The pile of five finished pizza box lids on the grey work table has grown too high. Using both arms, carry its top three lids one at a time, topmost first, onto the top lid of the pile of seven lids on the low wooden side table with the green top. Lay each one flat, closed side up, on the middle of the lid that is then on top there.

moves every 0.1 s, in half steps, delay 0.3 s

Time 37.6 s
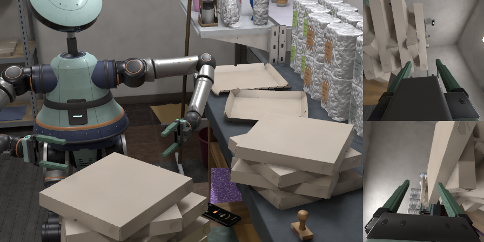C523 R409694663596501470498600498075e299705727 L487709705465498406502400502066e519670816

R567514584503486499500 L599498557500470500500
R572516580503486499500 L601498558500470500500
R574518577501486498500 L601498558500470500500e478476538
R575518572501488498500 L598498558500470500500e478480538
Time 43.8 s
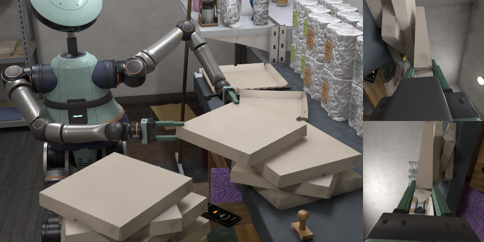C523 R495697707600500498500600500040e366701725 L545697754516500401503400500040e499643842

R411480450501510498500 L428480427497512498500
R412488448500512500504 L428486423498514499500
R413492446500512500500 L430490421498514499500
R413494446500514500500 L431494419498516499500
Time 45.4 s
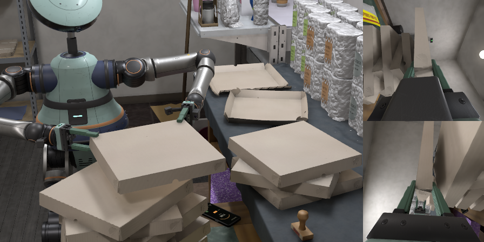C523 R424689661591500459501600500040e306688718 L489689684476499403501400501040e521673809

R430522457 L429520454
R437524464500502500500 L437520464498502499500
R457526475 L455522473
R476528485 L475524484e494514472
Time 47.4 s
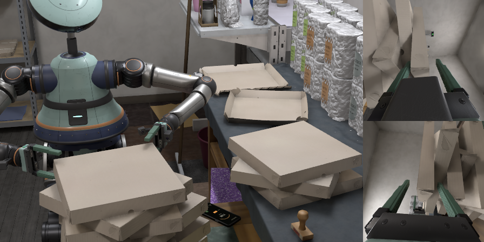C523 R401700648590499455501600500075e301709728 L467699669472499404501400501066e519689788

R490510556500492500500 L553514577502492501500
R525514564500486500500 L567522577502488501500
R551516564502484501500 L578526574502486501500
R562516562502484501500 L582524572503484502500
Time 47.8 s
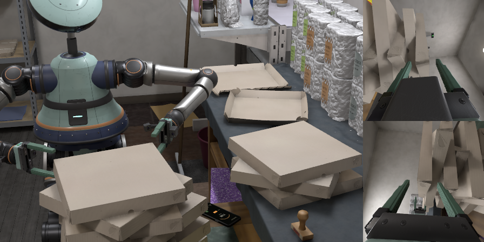C523 R397701658591500459501600501075e293709733 L477701685476500403502400500066e521681802

R566516560500484500500 L588520571503484502500
R565516554500486500500 L590516567502484501500
R567514555502484501500 L594512565502482501500
R567512555502484501500 L595506564500482500500
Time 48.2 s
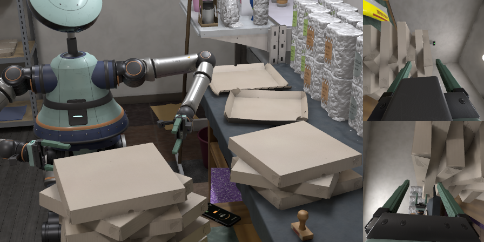C523 R408705670595500469500600502075e295711732 L493706699487501401503400499066e519667816

R566512557501484498500 L597500563500482500500e479462536
R566510557501484498500 L597492560500482500500
R566510557500484500500 L598484558499482497500
R564508556500486500500 L597482556499482497500
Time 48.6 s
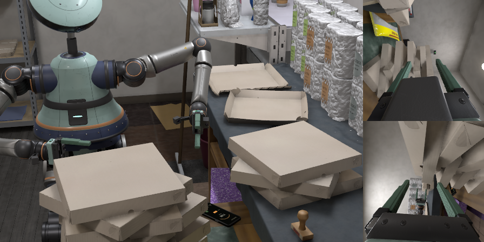C523 R423707682598500481500600503075e303713729 L513707714500501400503400499066e514656824

R565506558500486500500 L600482555499482497500
R563506557500486500500e546512492 L598482554499484497500
R563508557500486500500e549514494 L600484552498484496500
R565508558500486500500e552508493 L602488552498482496500
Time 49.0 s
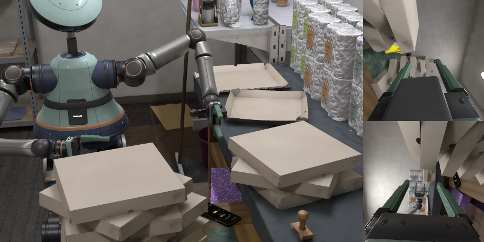C523 R439709696600500493500600503075e312715726 L538703728514501401501400499066e510649829

R567508555500488500500e553502491 L603496550499482497500
R565508554500490500500 L603502550501482498500
R563510553498490499500 L602512549498482499500
R566508552497492501500 L602522549498480499500
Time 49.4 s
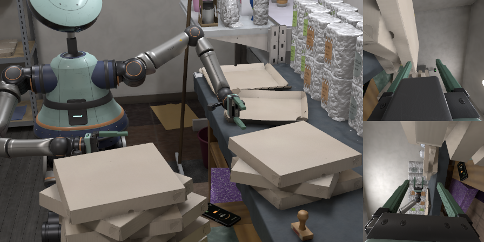C523 R452711707600500502500600503075e323717725 L557701738525499403499400500066e509648830

R567510551499492502500 L600534543499480502500
R566510550499492502500 L598540540501482503500
R563510546498494499500 L591544535501482503500
R559506538498496499500 L581544529499484502500
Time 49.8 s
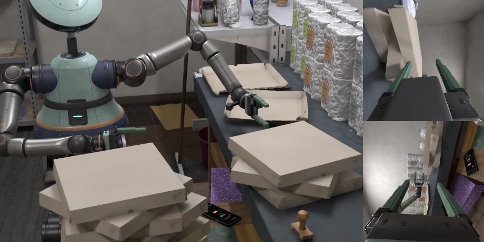C523 R466713719600500509500600502075e336717725 L580705748538499407498400501066e513655826

R550506530499496502500 L566536516499488502500
R536504518 L547526504502490501500
R520502510 L529514500
R508502503 L512506500
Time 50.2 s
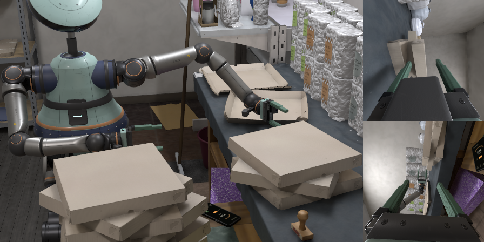C523 R479715727599500513500600501075e349718727 L597714755547499412500400501066e518666819

hold
hold
L511498483
L522498462
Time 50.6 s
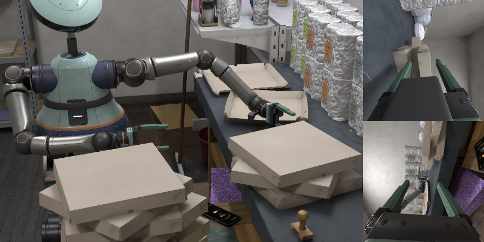C523 R482715729599501513499600500075e352717728 L601716755549500413500400500066e519669817

L528500449
L530498446499498502500
L525498457
L517500470
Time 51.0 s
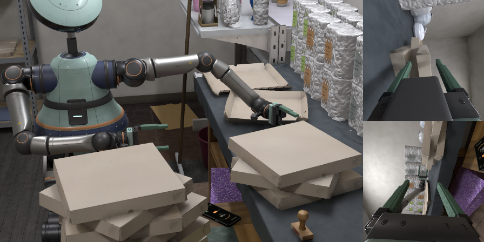C523 R482715729599501513499600501075e351717728 L605716748549500413500400500066e520673813

L509500487
hold
hold
hold
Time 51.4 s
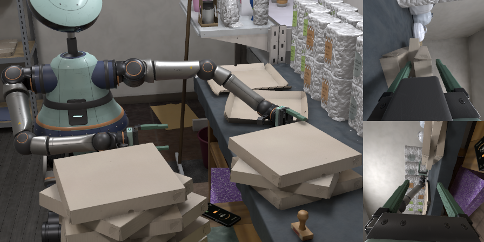C523 R482715729599501513499600501075e351717728 L609716741550500413501400500066e521678809

L500500500500500500465
hold
hold
hold
hold
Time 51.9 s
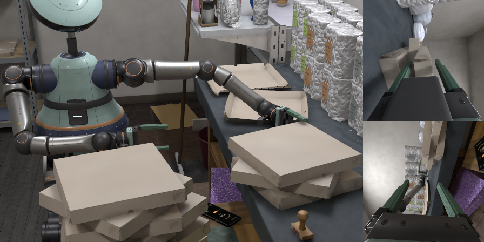C523 R482715729599501513499600501075e351717728 L609716741550500413501400500050e521678809

hold
L492500502
L480498506503500502500
L461496513502502504500
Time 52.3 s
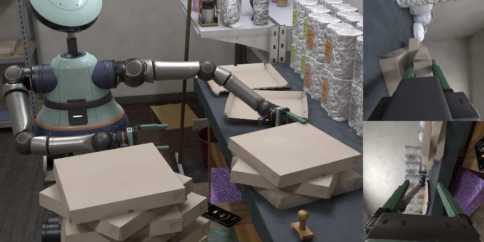C523 R482715729599501513499600501075e351717728 L609716741550500413501400501039e521678809

L441498517502504504500
L447498516
L473500509
R500500500e499492494
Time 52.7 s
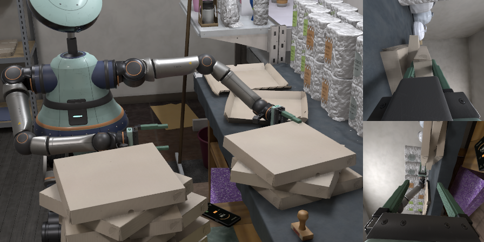C523 R482715729599501513499600501075e351717728 L601715743550501413502400500039e519670815

R503500499e502490494 L483502504
R509500501e510494499 L445502515502502501500
R524502504e523498508 L412500526502504501500
R546502506e546498518 L399500530502506501500
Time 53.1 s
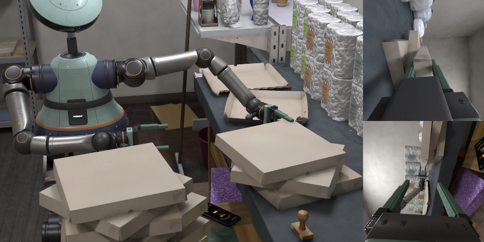C523 R482715729599501513499600501075e352716727 L596715745549501413502400500039e518667818

R557504508e559500526 L406500527
R552504508e555500529 L418502523501504503490
R543502504500500500500e544498524 L435500520
R531502503e533496519 L455500514
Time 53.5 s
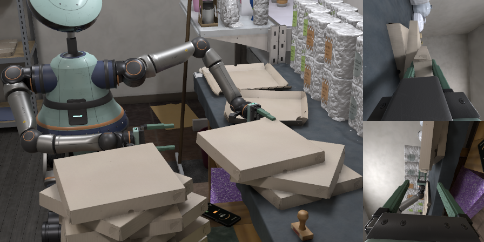C523 R491715730599500513500600501075e361716731 L577715751548501412502400500039e513657827

R519502503 L471500508502502501500e490490515
L486502503
L497502501502502501500
hold
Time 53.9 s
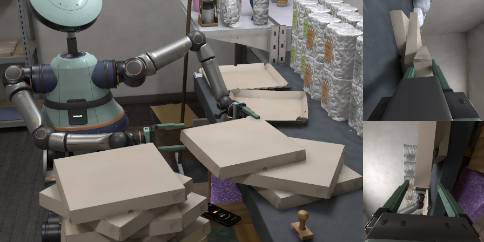C523 R498716731599500514500600501075e368716735 L566715754547501412502400500039e510653831

hold
R501494498500500500461
R503490499
hold
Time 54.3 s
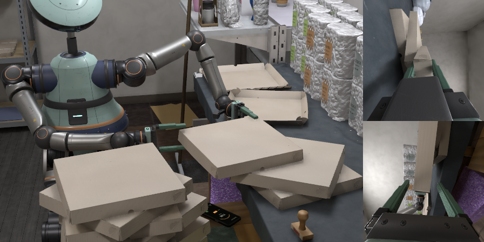C523 R498716731599500514500600501075e368716736 L565715754547501412502400500039e510653832

R500494500 L498498499
R498482499 L498484499
R498464499 L499464497
R495440497498502499500 L497440493
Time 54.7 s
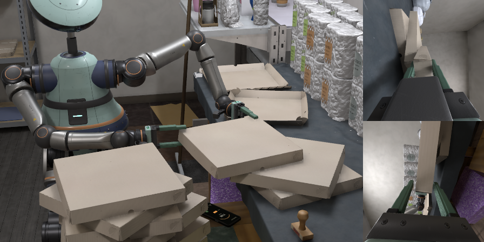C523 R498714731599500513500600501040e369714735 L565714754547501412502400500039e510653832

R492422495 L495422490500502500500
R488408492498504499496 L494408484500504500500
R487402491498506499500 L492402478498506499500
R482400488498508499500 L491400470499508497500
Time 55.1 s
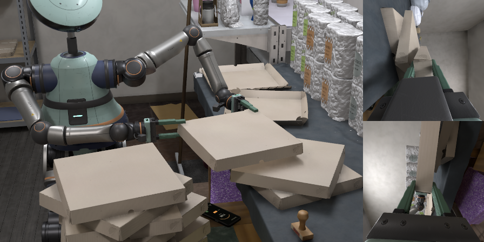C523 R497702730599500512500600501040e367703727 L565703753545502411503400499039e505645835

R476404485498510499500 L488404459499510497500
R472418477498514499500 L485418443501514498500
R468434472498518499500 L481436426500518500500
R461456465498522499500 L474458412498522499500e518494461
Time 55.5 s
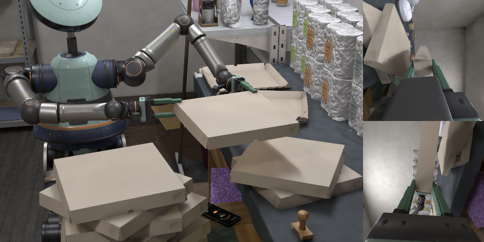C523 R494681727600500506500600501039e363676719 L562681746539501408502400500039e497635837

R457478460497524501500e470420509 L468480403498522499500
R454496454498522499500e470444507 L463496402498520499500
R452506452497520501500e467466500 L459506402498520499500
R449512450499518502500e464486493 L455512407500518500500
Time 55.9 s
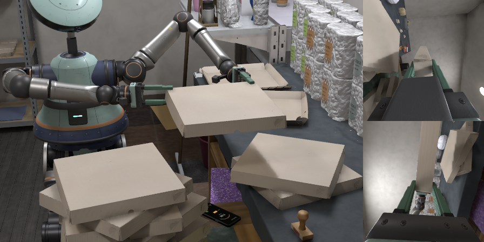C523 R486671720599500490500600500039e357656720 L556671727524500403502400500039e500634829

R445516448500516500500e460494491 L450518408500516500500
R444518447498514499500e459500490 L448518411498514499500
R442516446499514502500e453504488 L444518414498512499500
R439516447499512502500e448510488 L442520417500512500500
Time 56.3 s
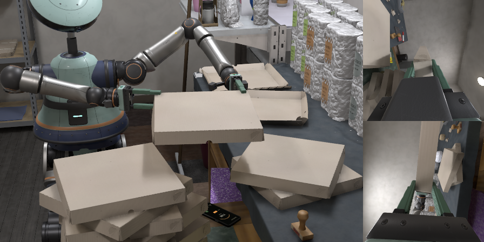C523 R475673709597499476501600500039e349651719 L545673706510500400501400500039e509640821

R436518444500512500500e447510490 L437518417500512500500
R434518443500510500500 L434518417500512500500
R435514446499510502500 L436516423500510500500
R446510458499508502500 L449512443499508502500
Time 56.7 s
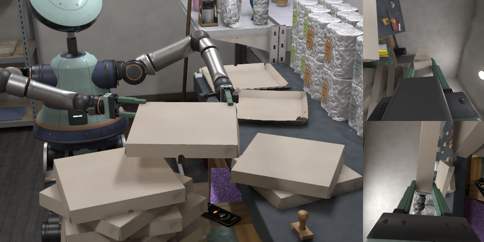C523 R460677696594499465501600500039e338653716 L530677684499500400501400500039e516653812

R457506470499506502500 L463508462
R461504475 L468506468499504502500
R460504474500504500500e475506503 L465504466500504500500e497558465
R446504465500506500500e453502506 L448502455500506500500e490562449
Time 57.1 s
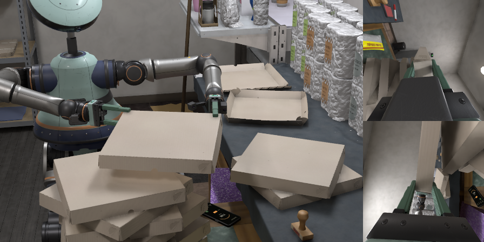C523 R451679688592499461501600500040e328656715 L520679673495500400501400500039e521677805

R428500456499508502500 L430500443500508500500e480584428
R416502450499508502500 L415502436500508500500e469588416
R414502452499506502500 L413500436498508499500e464562415
R420512458499506502500 L418510442498508499500
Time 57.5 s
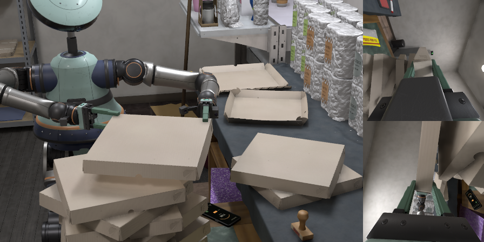C523 R438679679590499457501600500040e319657716 L506679662491500400501400500039e518694793

R435528465500506500500 L433526452500508500500
R456538476 L454538468
R475542486 L476540482
R489534495 L490534493
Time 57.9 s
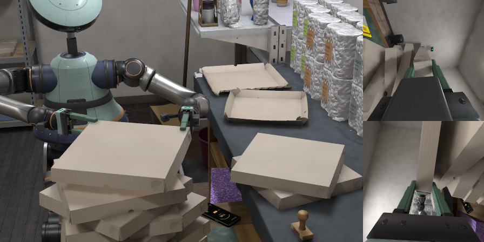C523 R424682672589499454501600500040e305664719 L492682652487500401501400500039e510707777

R497524498 L497522498
R498514499 L498512499
L498506499500502500500
hold
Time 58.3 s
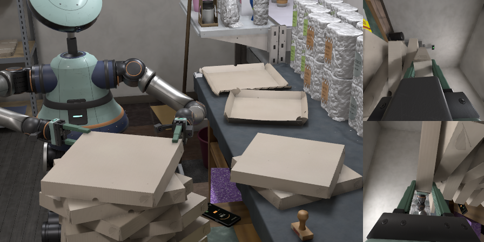C523 R421689670588499453501600500040e302671719 L489689649486500401501400500039e507711776

hold
R498502499502502501531 L498502499503502499531
hold
hold
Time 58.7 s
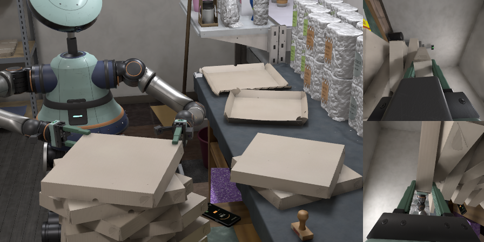C523 R421689670588499453501600499039e303672719 L489689649486499401501400501039e507711776

hold
hold
hold
hold
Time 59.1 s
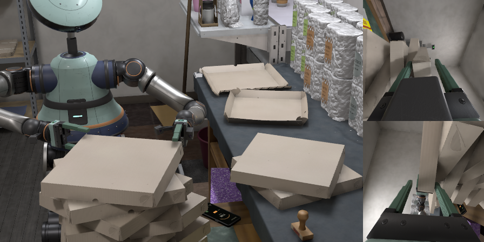C523 R421690670588500452501600500069e303671719 L489689649486500401501400500070e508710776

R491500506 L501500510
R478500512 L504500524
R463500521 L508500543
R451500528 L511500557
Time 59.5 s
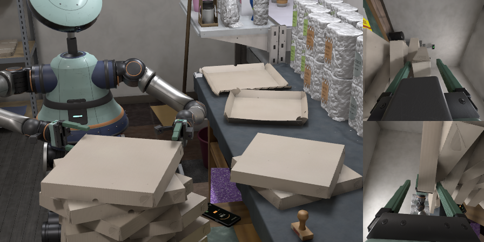C523 R420690670588500452500600500070e302671719 L489689650485500401501400500070e508710777

R438500534e441500536 L512500570
R431500537 L512500577499500502500
R433500538 L514500578
R438502534 L511500571
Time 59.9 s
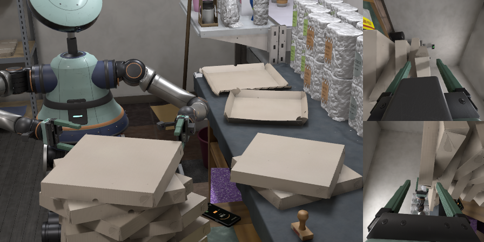C523 R410690676588500452500600500070e291671725 L491689662485500401501400500070e512709789

R449500527 L509500556
R464500519 L507500540498500499500
R481502511 L506500523
hold
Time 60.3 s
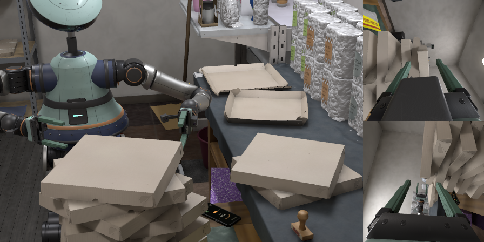C523 R395690684588500452500600500070e278673736 L493689678485500401501400500070e515705805

R500500500 L502500501
hold
hold
hold
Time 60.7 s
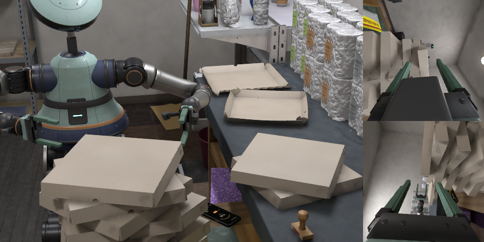C523 R393690685588500452500600500070e276674738 L494689680485499401501400501070e515704808

hold
hold
hold
hold
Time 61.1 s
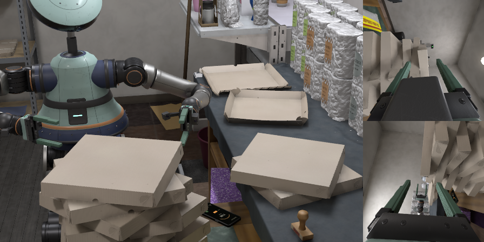C523 R393690685588500452500600500070e276674738 L494689680485499401501400501070e515704808

hold
hold
hold
hold
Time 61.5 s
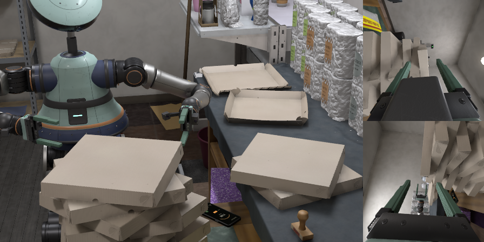C523 R393690685588500452500600500070e276674738 L494689680485499401501400500070e515704808

done
